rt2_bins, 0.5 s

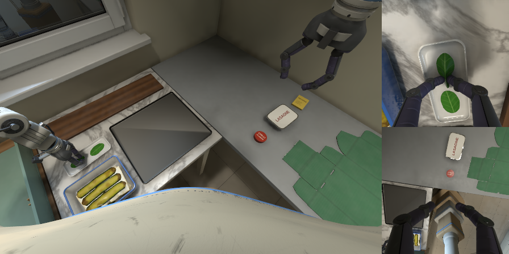R 380 -269 390, 0 0 -100, -69 -73 0, 41, tips 0 -29 146, 0 28 147. L 288 486 19, 0 0 -100, 79 62 0, 3, tips 0 11 144, 0 -9 144. Base. Head 0 60. Camera 83 1 663, 50 0 -87, 0 -100 0

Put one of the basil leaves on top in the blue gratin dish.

0 128 128 128 128 128 128 172 128 128 128 128 128 128 128 128 137 128 128 128 255 128 125 128 128 131 128 128 128 128 128 128
